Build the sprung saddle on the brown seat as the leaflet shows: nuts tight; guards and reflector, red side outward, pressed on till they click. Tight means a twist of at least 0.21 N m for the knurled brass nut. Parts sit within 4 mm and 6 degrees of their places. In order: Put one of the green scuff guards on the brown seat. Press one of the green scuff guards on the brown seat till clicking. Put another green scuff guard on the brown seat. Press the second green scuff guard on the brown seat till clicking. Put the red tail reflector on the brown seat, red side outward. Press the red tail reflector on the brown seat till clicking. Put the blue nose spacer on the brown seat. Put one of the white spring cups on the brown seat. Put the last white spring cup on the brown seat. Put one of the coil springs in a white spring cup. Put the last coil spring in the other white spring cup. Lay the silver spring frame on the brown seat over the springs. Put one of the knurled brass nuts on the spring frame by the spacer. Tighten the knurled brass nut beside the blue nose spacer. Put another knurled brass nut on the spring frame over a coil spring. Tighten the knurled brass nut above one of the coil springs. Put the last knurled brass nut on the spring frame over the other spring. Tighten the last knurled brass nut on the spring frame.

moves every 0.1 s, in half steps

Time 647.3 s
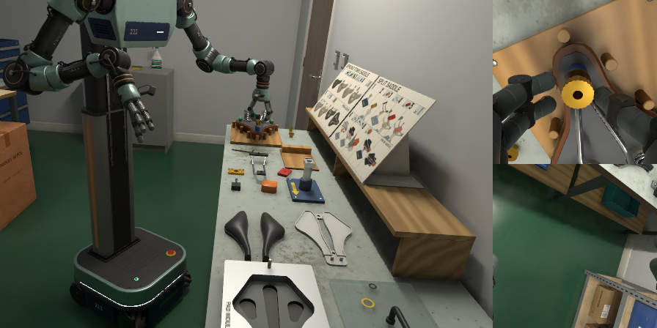C522 R431588508543583464535448422126t500425646i512574647m488574647e330561541 L525612666500600500405500530032t500525646i512476647m488476647e458554708

L498496501499382498500
L498498501499384498500
L498498501500382500500
L497498499500384500500
L497498499500382500500
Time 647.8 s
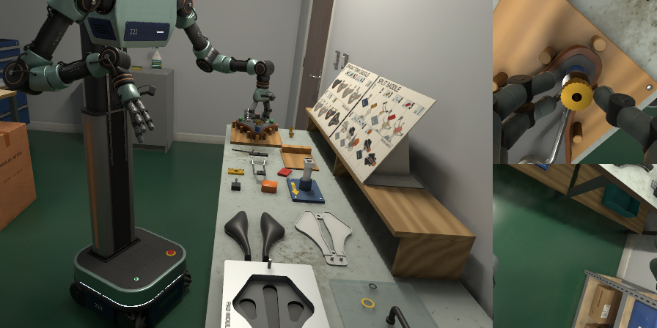C522 R431588508543583464535448422126t500425646i512574647m488574647e330561541 L526612666500600500428500431031t500525646i512476647m488476647e458554708

L497498499500382500500
L498498501500384500500
L498498501502382499500
L498498501502382499500
L497498499499382498500
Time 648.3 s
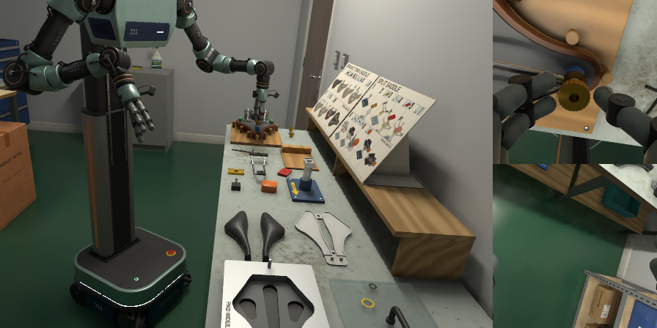C522 R431588508543583464535448422126t500425646i512574647m488574647e330561541 L526612666500600501526501403031t500525646i512476647m488476647e458554708

L497498499499406498500
L498498501500450500500
hold
L497498499500498500500
hold
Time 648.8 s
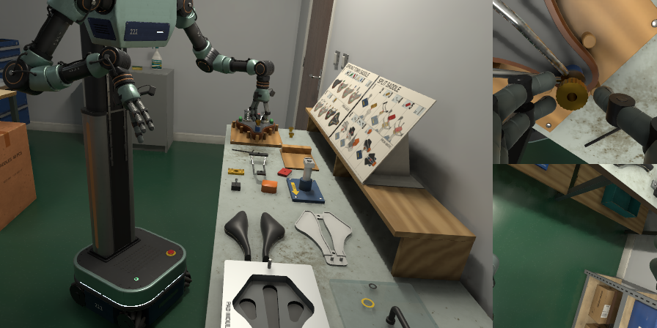C522 R431588508543583464535448422126t500425646i512574647m488574647e330561541 L526612666500600500564500424031t500525646i512476647m488476647e458554708

hold
L496500501t500495500i500505500m500505500
L496502501
L496502501t500495500i500505500m500505500
Lt500495500i500505500m500505500
Lt500500499i500505500m500500499
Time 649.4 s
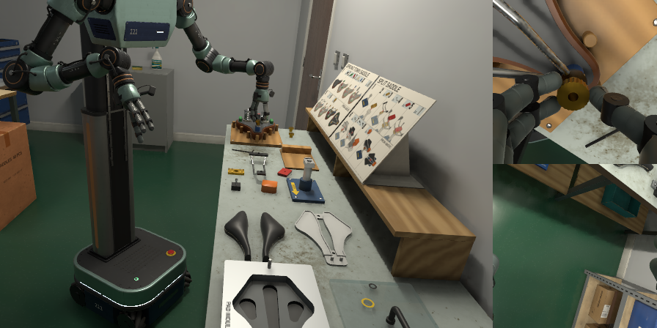C522 R431588508543583464535448422126t500425646i512574647m488574647e330561541 L525612666500600500564500423022t500520646i512481647m488481647e458554708

L498498501500508500500t500496498i500502499m500502499
L498498501500548500500t500491497i500505498m500506498
L497498499500590500500t500489496i500506497m500507498
L497498499500612500500t500490497m500507498
L497498502500614500500t500490497i500506498m500508498
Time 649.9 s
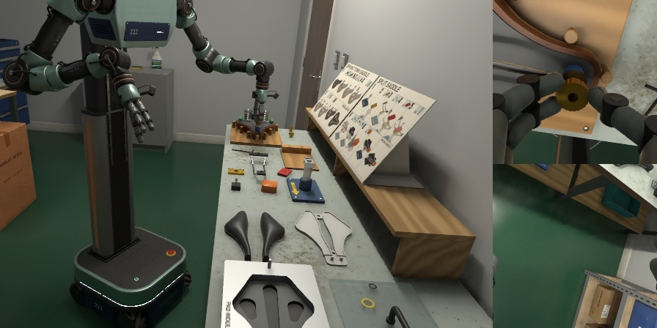C522 R431588508543583464535448422126t500425646i512574647m488574647e330561541 L525612666500600500505500400020t500519645i512483646m488482646e458554708

L497498502500616500500t500489496i500507498
L498498501500618500500t500487495i500508497m500509497
L498498501500616500500
L499498503500616500500m500509497
L499498503500618500500
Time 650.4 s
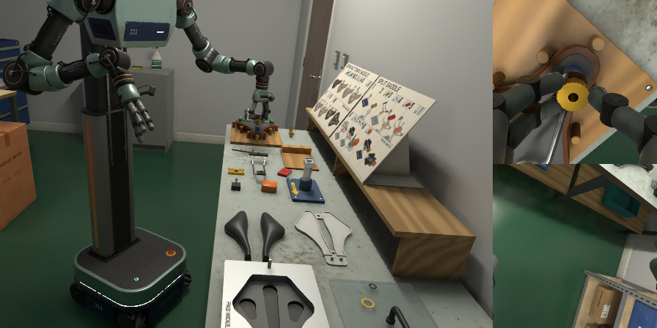C522 R431588508543583464535448422126t500425646i512574647m488574647e330561541 L525612666500600500414500448019t500519645i512483646m488482646e458554708

L500498500500616500500
L500498500500614500500
L500498500500618500500
L500498500500616500500
L500498500500618500500
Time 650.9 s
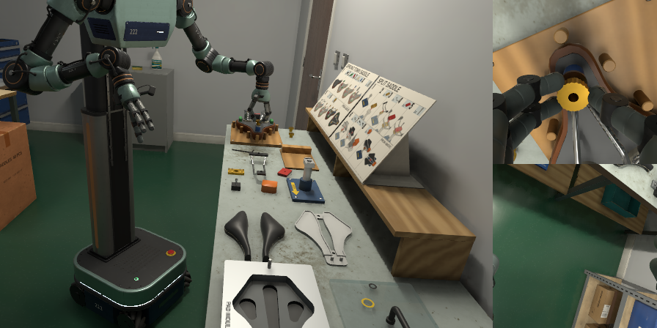C522 R431588508543583464535448422126t500425646i512574647m488574647e330561541 L525613666500600501413500550019t500519645i512483646m488482646e458554708

L499498498500616500500
L499498498500616500500
L499498498500616500500
L501498497498618501500
L501498497498616501500
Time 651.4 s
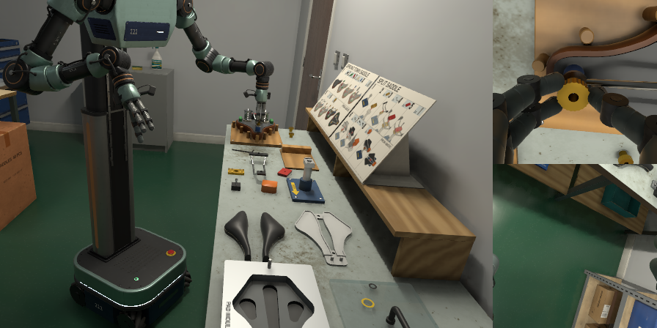C522 R431588508543583464535448422126t500425646i512574647m488574647e330561541 L525613667500600500502500600019t500519645i512483646m488483646e458554708

L498498497500616500500
L498498497500614500500
L498498497500616500500
L498498497500616500500
L496498498500616500500
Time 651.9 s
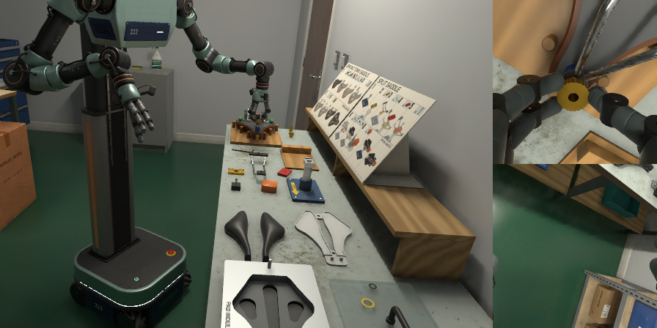C522 R431588508543583464535448422126t500425646i512574647m488574647e330561541 L525613666500600501588499547019t500519645i512483646m488482646e458554708

L496498498500616500500
L496498498500616500500
L497498499500616500500
L497498499500584500500
L497498499500540500500
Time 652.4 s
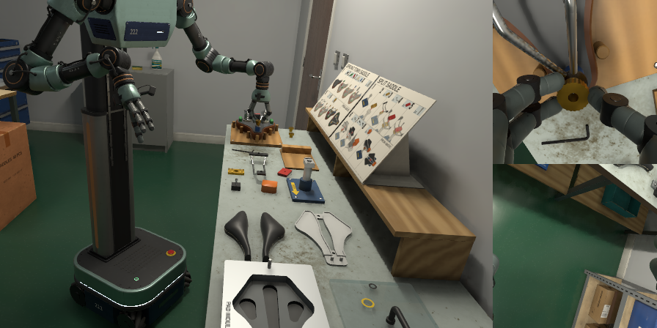C522 R431588508543583464535448422126t500425646i512574647m488574647e330561541 L525613666500600500592500460019t500519645i512483646m488482646e458554708

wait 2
Lt500488496i500507498m500508497
Lt500495498i500503499m500504499
Lt500501500i500499500m500499500
Lt500502500i500498500m500498500
Lt500503500i500497500m500497500
Lt500503500i500497500m500497500
hold
Li500498500m500498500
Li500498500
